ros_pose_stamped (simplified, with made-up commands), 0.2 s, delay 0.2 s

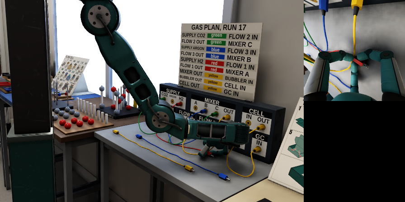R 505 77 8, 1 59 -81, -1 -81 -59, 14, tips 0 -11 135, 14 8 136, -15 9 136. Base. Camera -50 -882 456, 31 93 -22, 95 -31 3
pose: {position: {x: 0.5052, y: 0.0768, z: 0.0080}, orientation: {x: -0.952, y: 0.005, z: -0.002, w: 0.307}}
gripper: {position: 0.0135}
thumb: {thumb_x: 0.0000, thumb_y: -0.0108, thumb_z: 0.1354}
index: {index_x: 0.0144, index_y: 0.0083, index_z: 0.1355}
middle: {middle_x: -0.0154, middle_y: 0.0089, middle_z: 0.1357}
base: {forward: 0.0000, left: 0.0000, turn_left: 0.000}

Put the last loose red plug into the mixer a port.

pose: {position: {x: 0.5055, y: 0.0751, z: 0.0113}, orientation: {x: -0.929, y: 0.005, z: -0.001, w: 0.370}}
gripper: {position: 0.0098}
thumb: {thumb_x: 0.0000, thumb_y: -0.0100, thumb_z: 0.1354}
index: {index_x: 0.0122, index_y: 0.0072, index_z: 0.1345}
middle: {middle_x: -0.0126, middle_y: 0.0070, middle_z: 0.1340}
base: {forward: 0.0002, left: 0.0000, turn_left: -0.001}
